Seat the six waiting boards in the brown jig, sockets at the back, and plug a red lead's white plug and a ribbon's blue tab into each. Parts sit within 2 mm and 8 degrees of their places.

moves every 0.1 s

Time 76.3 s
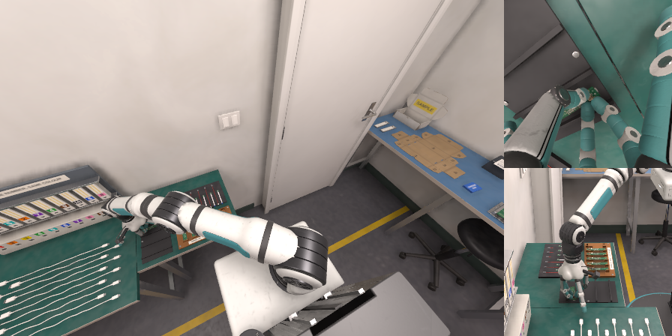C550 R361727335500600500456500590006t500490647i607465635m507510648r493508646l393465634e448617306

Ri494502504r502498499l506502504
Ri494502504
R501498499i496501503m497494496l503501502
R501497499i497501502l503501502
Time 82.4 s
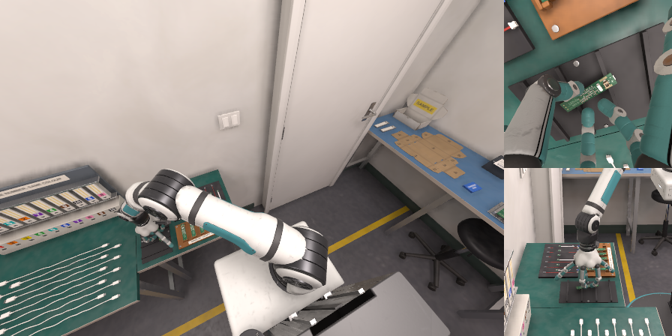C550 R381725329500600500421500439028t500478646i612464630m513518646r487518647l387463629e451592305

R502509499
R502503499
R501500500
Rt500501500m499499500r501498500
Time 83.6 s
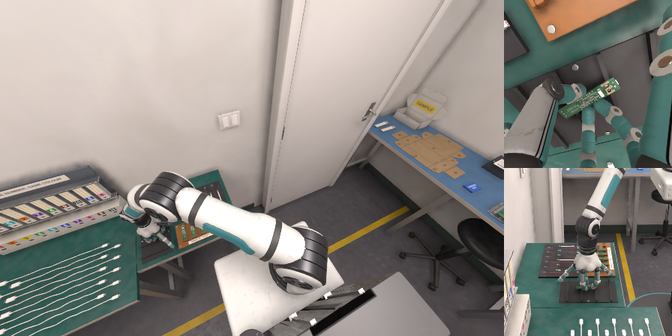C550 R381727329500600500421500439018t500483647i608465633m509514646r491514647l392465633e451593305

Rr501497499
Ri496501503m500497499l505502504
R501498499
R501491500i496501503
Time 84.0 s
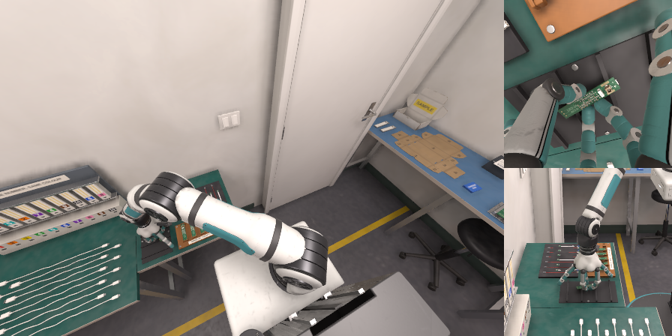C550 R381727329500600500421500439018t500482647i604466637m510514646r491514647l397467637e451593305

R503481500500502500500
R511473502500511500500
R521471506500523500500
R533481510500536500500
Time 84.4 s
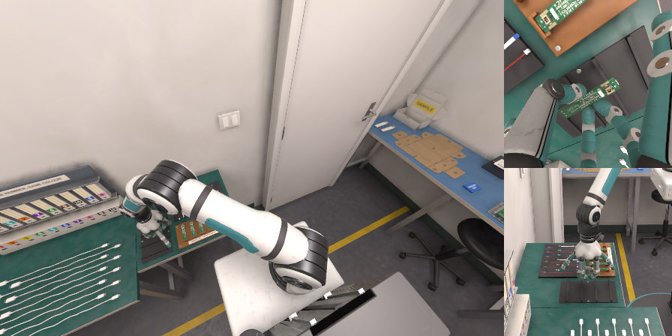C550 R386717330500600500411500455018t500482647i602467638m510514646r491514647l397467638e455583306

R541493511500547500500
R545499512500551500500r500496498l501500500
R545499513500552500500
R545498513500552500500
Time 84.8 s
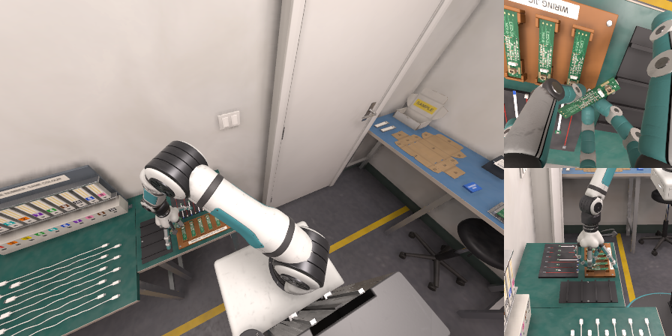C550 R407716336499600500407499538018t500482647i602467638m510514646r490513646l399467638e462573309

R545498512500551499500
R545499512500551499500
R545499513500552500500
R545498513500552500500
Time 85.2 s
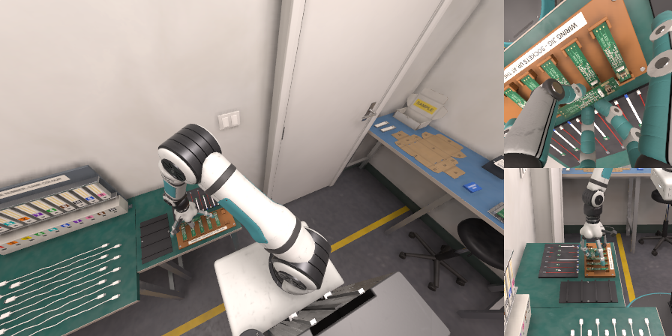C550 R424716341500600500453500588018t500482647i602467638m510514646r490513646l399467638e470566314

R545498512500552500500
R545499512500552500500
R545499513500551500500
R545499513500551500500t500505498m501497499r500497499
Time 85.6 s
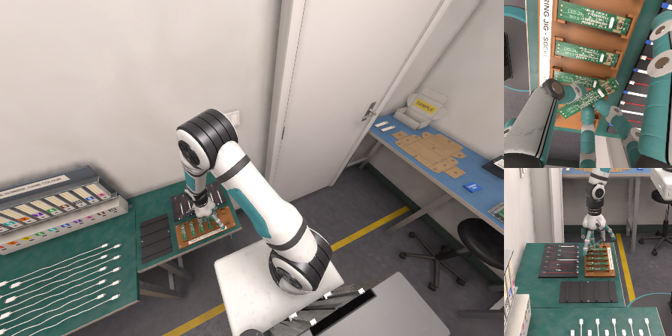C550 R443716347500600500531500595018t500482647i602467638m510514646r490513646l398467638e478561320

R545499512500551500500
R543502512500549500500
R538507510500544499500
R524515506500527499500
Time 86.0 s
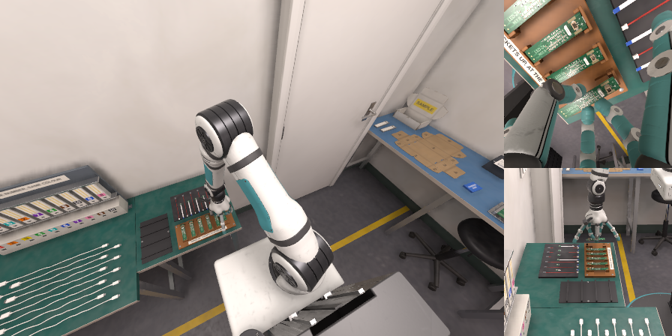C550 R463718353500600500590500544018t500482647i602467638m510513646r490513646l398467638e486559326

R510520502500510500500
R503514500501503500500
hold
hold
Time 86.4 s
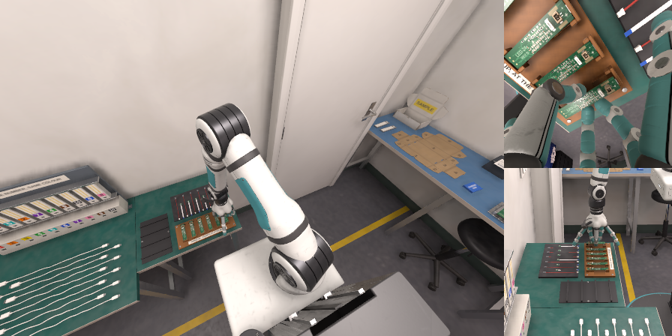C550 R464723353500600500592500540018t500482647i602467638m510513646r490513646l398467638e485563330

hold
R501500499498499503500
R501502499497499506500
R501502500497500507500
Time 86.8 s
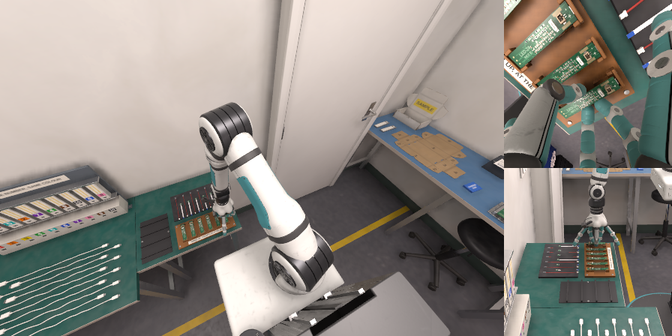C550 R464724353494600498591506541018t500482647i602467638m510513646r490513646l398467638e486564331

R502501500496500507500
R501501499497500506500
R501502500499500504500
R501502500
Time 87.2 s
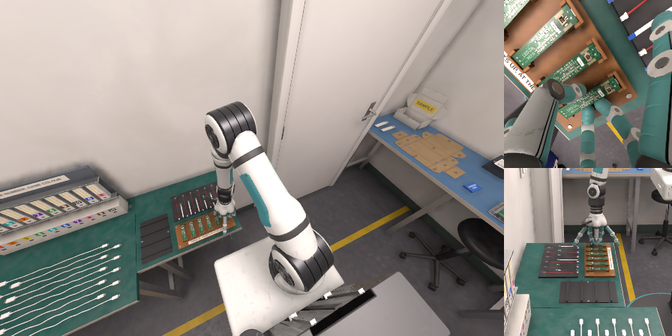C550 R464725353487599494591514540018t500482647i602467638m510513646r490513646l398467638e488565334

R502500500
R503500500501500498500
R502500499502500495500
R500500499503500494500
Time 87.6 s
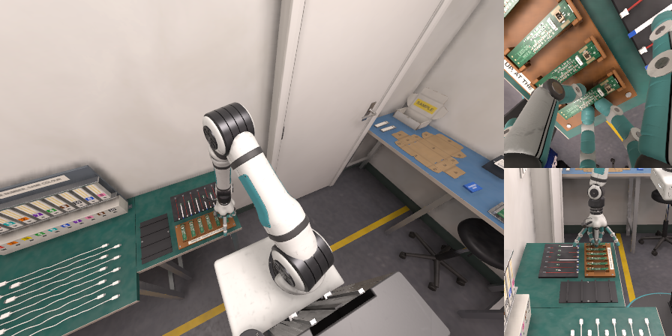C550 R464725353492600496591509540018t500482647i602467638m511513646r490513646l398467638e487565333

R500500498503500493500
R500500499503500493500
R500500500502500496500t500506497m499498499
hold
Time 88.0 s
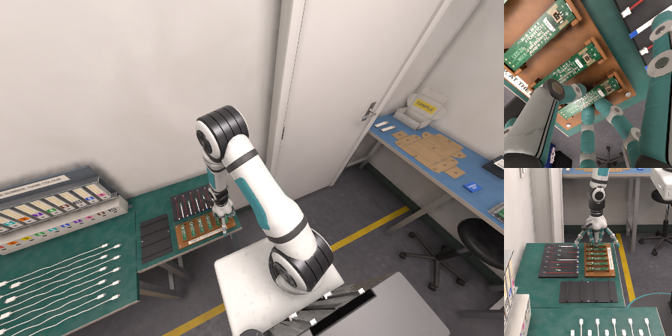C550 R464726353500600500591500541018t500482647i602467638m510514646r490513646l398467638e484565331

R501500500
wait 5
R502500500
hold
hold
R501499500
R501498500
